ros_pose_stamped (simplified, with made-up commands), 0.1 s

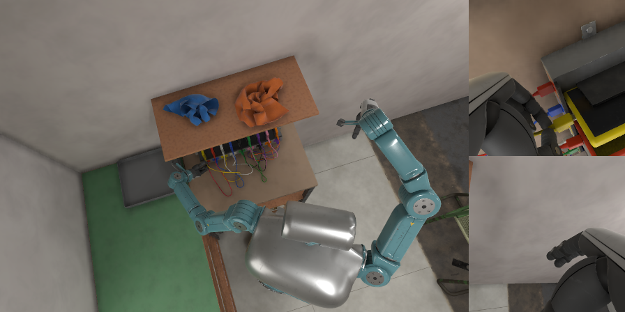R 472 -23 654, 0 0 -100, 100 0 0, 96, tips 15 -12 123, 21 106 124, 4 106 125. L 276 572 92, 87 -49 -2, 4 3 100, 0, tips 17 -37 106, 19 -52 108, 7 -43 71. Base. Camera -89 114 1653, 27 21 -94, 39 -92 -9
right_pose: {position: {x: 0.4721, y: -0.0231, z: 0.6540}, orientation: {x: -0.707, y: -0.708, z: 0.001, w: 0.000}}
right_gripper: {position: 0.0960}
right_thumb: {thumb_x: 0.0150, thumb_y: -0.0120, thumb_z: 0.1231}
right_index: {index_x: 0.0212, index_y: 0.1056, index_z: 0.1243}
right_middle: {middle_x: 0.0040, middle_y: 0.1063, middle_z: 0.1253}
left_pose: {position: {x: 0.2761, y: 0.5724, z: 0.0915}, orientation: {x: 0.608, y: 0.377, z: 0.339, w: 0.611}}
left_gripper: {position: 0.0000}
left_thumb: {thumb_x: 0.0172, thumb_y: -0.0374, thumb_z: 0.1056}
left_index: {index_x: 0.0190, index_y: -0.0519, index_z: 0.1078}
left_middle: {middle_x: 0.0067, middle_y: -0.0430, middle_z: 0.0707}
base: {forward: 0.0000, left: 0.0000, turn_left: 0.000}

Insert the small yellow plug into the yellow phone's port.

right_pose: {position: {x: 0.4724, y: -0.0228, z: 0.6539}, orientation: {x: -0.707, y: -0.707, z: 0.002, w: 0.000}}
left_pose: {position: {x: 0.2771, y: 0.5736, z: 0.0915}, orientation: {x: 0.607, y: 0.379, z: 0.337, w: 0.611}}
left_thumb: {thumb_x: 0.0183, thumb_y: -0.0463, thumb_z: 0.1011}
left_index: {index_x: 0.0210, index_y: -0.0424, index_z: 0.1023}
left_middle: {middle_x: 0.0063, middle_y: -0.0433, middle_z: 0.0683}
base: {forward: 0.0002, left: 0.0002, turn_left: 0.000}
